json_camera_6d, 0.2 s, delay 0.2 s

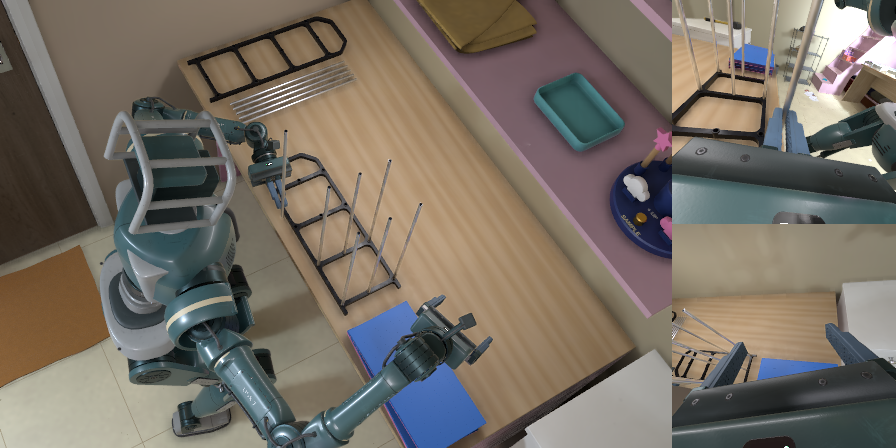R 249 191 1392, 53 -20 82, 71 64 -30, 110. L -146 -57 1896, 35 90 -27, -93 28 -25, 7. Base. Camera 1728, 8 -49 -87
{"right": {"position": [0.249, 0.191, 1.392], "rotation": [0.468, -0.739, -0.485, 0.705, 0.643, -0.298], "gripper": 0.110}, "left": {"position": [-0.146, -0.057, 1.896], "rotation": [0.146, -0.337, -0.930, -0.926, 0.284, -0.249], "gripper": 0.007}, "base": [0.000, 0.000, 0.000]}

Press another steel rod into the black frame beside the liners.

{"right": {"position": [0.249, 0.191, 1.392], "rotation": [0.468, -0.739, -0.485, 0.705, 0.643, -0.299], "gripper": 0.110}, "left": {"position": [-0.115, -0.039, 1.896], "rotation": [0.147, -0.337, -0.930, -0.926, 0.284, -0.249], "gripper": 0.000}, "base": [0.000, 0.000, 0.000]}
